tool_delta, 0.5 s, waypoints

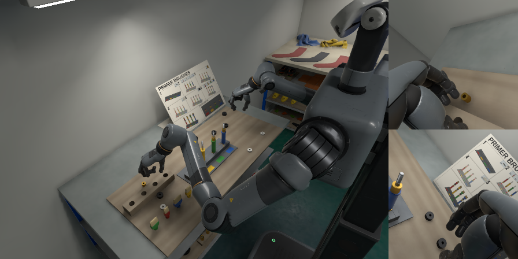R 186 700 1029, -1 100 1, -96 -1 27, 31, tips 16 23 123, 26 70 125, 6 70 125, -13 40 67. L -213 777 700, 1 100 1, 98 -1 18, 39, tips 17 -19 123, 26 -74 124, 6 -75 124, -13 -40 66. Camera 875, -4 63 78, 100 6 0

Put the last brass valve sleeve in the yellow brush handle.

R500500500500500500501t500499500i500501500m500500500r500500500 L509448534501500465500t500500500i500500500m500500500r500499499
